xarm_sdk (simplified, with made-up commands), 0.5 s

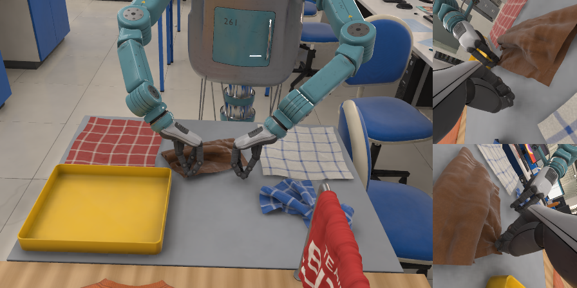R 615 -91 25, 24 9 -97, -7 100 7, 0, tips 11 43 124, 20 43 123, 4 51 126. L 601 58 26, 25 -2 -97, -16 99 -6, 0, tips 14 -44 124, 22 -51 125, 3 -50 125. Base. Camera 1446 62 685, -82 -8 -56, -13 99 5
right.set_servo_cartesian([614.8, -90.7, 24.7, 175.7, 14.2, -177.1])
right.set_gripper_position(0)
right.move_thumb(11.2, 42.9, 124.3)
right.move_index(20.4, 42.8, 122.8)
right.move_middle(3.9, 51.2, 126.1)
left.set_servo_cartesian([600.9, 57.8, 26.0, -176.4, 14.2, -170.1])
left.set_gripper_position(0)
left.move_thumb(13.8, -43.9, 123.7)
left.move_index(22.1, -51.3, 125.4)
left.move_middle(3.3, -50.1, 124.6)
base.move(0.0, 0.0, 0.0)

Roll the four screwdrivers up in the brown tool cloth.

right.set_servo_cartesian([618.0, -89.9, 24.7, 175.9, 15.0, -177.1])
right.move_thumb(17.5, 63.9, 115.4)
right.move_index(19.6, 35.7, 119.1)
right.move_middle(4.6, 43.1, 121.9)
left.set_servo_cartesian([603.6, 58.9, 26.4, -176.4, 14.7, -169.7])
left.move_thumb(13.8, -44.9, 122.7)
left.move_index(22.4, -50.1, 124.9)
left.move_middle(4.1, -50.1, 124.6)
base.move(-0.1, 0.2, 0.0)
